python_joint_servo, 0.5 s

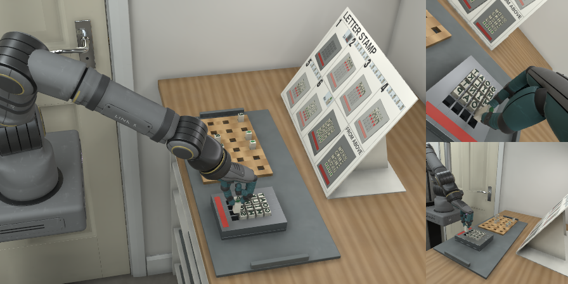R joints 81 27 55 106 -4 26 -30, 488 -210 85, 1 1 -100, 100 -2 1, 3, tips 13 28 104, 14 49 105, 6 37 53. Torso joints 533. Base. Camera 231 -1017 913, 19 76 -63, 98 -22 3
arm.servo_j([1.407, 0.474, 0.959, 1.842, -0.076, 0.450, -0.530])
arm.gripper.move(0.003)
arm.move_thumb(0.013, 0.028, 0.104)
arm.move_index(0.014, 0.049, 0.105)
arm.move_middle(0.006, 0.037, 0.053)
torso.move(0.533)
base.move(0.000, 0.000, 0.000)

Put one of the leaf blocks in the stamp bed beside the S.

arm.servo_j([1.407, 0.496, 0.944, 1.854, -0.086, 0.425, -0.544])
arm.gripper.move(0.000)
arm.move_thumb(0.014, 0.040, 0.100)
arm.move_index(0.015, 0.039, 0.102)
arm.move_middle(0.006, 0.037, 0.054)
